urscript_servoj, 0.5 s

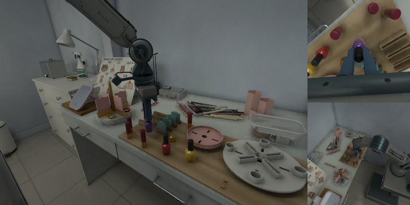R joints -31 47 -46 112 50 43 -12, 534 -41 102, 1 -1 -100, 55 84 0, 15. Torso joints 513. Base. Camera 177 -368 349, 72 59 -37, 61 -79 -7
servoj([-0.5332, 0.8287, -0.8105, 1.9461, 0.8776, 0.7521, -0.2168])
rq_move(220)
set_torso([0.513])
set_base([0.000, 0.000, 0.0000])

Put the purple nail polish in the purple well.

servoj([-0.7185, 0.8764, -0.9457, 1.6886, 0.8184, 1.0145, 0.2465])
rq_move(254)
set_torso([0.512])
set_base([0.000, 0.000, 0.0004])
